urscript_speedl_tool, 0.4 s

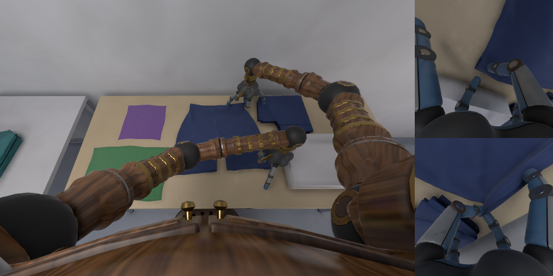R 245 850 695, 8 100 -1, -2 1 100, 0, tips 0 -11 173, 115 0 177, 1 9 172, -116 0 177. L 326 839 298, 0 100 0, -95 0 32, 29, tips 0 25 178, 141 0 162, 0 -24 177, -144 0 160. Base. Camera 1704, 0 89 47, 100 0 0

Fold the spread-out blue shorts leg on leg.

speedl(in_tool([0.000, 0.000, 0.000, 0.00, 0.00, 0.00]), a=5) # right
rq_move(255) # right
set_thumb([0.000, 0.000, 0.000]) # right
set_index([0.000, 0.000, 0.000]) # right
set_middle([0.000, 0.000, 0.000]) # right
set_ring([0.000, 0.000, 0.000]) # right
speedl(in_tool([-0.013, -0.010, 0.069, 0.00, 0.00, 0.00]), a=5) # left
rq_move(209) # left
set_thumb([0.000, 0.005, 0.002]) # left
set_index([0.000, 0.000, 0.001]) # left
set_middle([0.000, -0.007, 0.003]) # left
set_ring([-0.003, 0.000, -0.002]) # left
set_base([0.000, 0.000, 0.000])
